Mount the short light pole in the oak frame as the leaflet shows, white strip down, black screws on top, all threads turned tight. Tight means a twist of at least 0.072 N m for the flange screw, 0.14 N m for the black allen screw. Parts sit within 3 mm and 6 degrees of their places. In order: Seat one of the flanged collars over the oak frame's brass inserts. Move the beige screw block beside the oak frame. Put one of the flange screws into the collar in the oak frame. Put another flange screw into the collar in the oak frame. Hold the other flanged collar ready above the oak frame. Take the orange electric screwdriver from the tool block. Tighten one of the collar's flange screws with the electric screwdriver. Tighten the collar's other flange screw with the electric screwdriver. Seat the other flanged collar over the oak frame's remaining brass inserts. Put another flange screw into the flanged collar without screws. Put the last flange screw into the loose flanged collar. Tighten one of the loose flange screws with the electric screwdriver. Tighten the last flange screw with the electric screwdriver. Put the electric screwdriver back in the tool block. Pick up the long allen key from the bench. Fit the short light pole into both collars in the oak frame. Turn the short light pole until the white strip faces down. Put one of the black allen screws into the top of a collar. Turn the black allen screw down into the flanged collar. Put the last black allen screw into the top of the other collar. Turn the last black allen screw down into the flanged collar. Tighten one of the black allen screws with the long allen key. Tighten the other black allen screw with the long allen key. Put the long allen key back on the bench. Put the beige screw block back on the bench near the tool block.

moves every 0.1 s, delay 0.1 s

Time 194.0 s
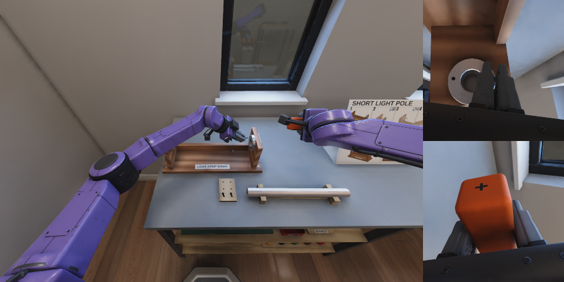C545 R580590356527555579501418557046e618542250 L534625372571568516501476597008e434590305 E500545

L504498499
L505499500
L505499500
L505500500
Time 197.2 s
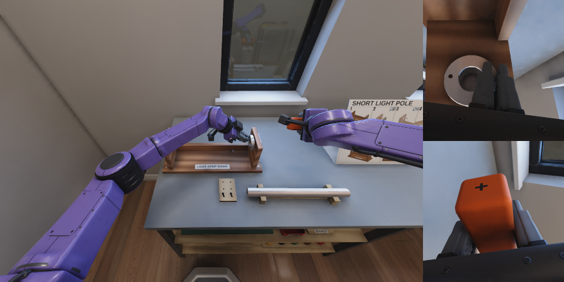C545 R580590356527555579501418557046e618542250 L538625372571568517500476597008e438590305 E500545

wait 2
L499499499
L498499499
L496500500
L495500500
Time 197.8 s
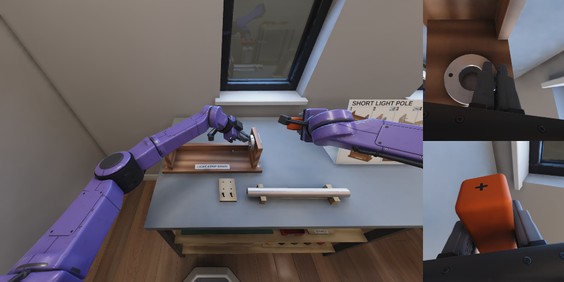C545 R580590356527555579501418557046e618542250 L538625372571568517500476597008e438590305 E500545

L493500500
L493500499
L492500499
L492501497
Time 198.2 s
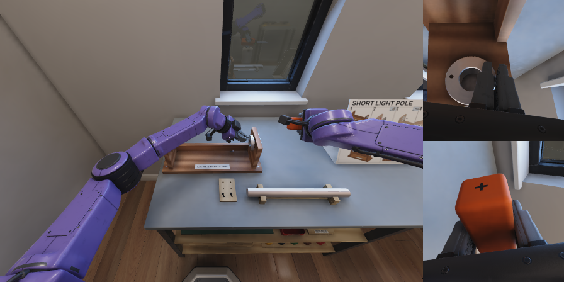C545 R580590356527555579501418557046e618542250 L536625372571568517500476597008e436590305 E500545

L492502492
L494503485499501499500
L496503479499501498500
L498504475
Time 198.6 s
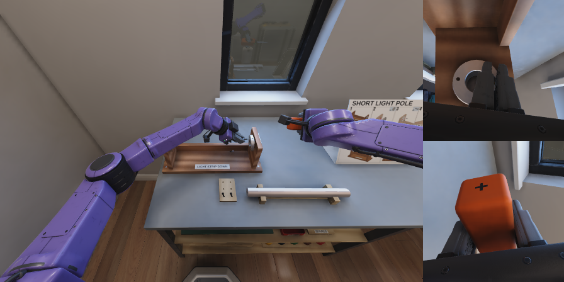C545 R580590356527555579501418557046e618542250 L533626370571568517500476597008e431591305 E500545

L500504475500500498500
L501504478
L502502484
L502502490500501499500
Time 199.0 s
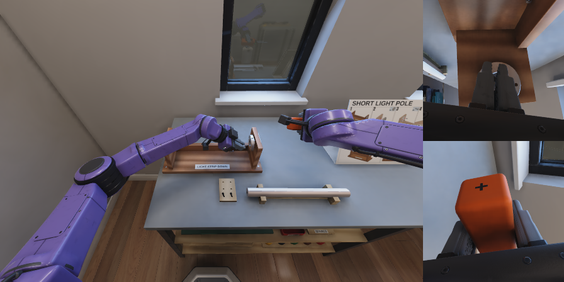C545 R580590356527555579501418557046e618542250 L533627361573566516500476597008e424593304 E500545

hold
hold
hold
hold
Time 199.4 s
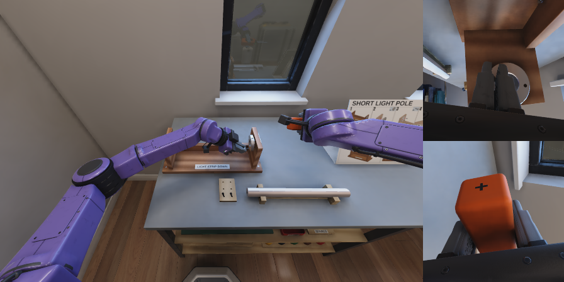C545 R580590356527555579501418557046e618542250 L533628359574566516501476597008e423594304 E500545

L500499500500499502500
L501499500500499504500
L501499500500499505500
L502499500500499506500
L501499500500498505500
